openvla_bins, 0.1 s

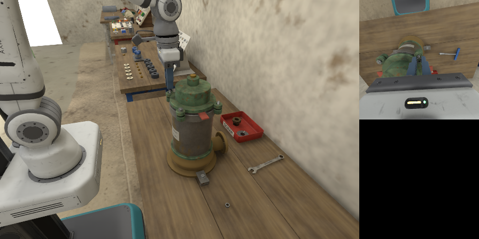R -34 -120 641, 1 82 58, -26 -56 79, 12. Base. Camera 582, -2 -82 -58

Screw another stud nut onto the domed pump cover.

128 131 129 128 128 128 1 128 128 128
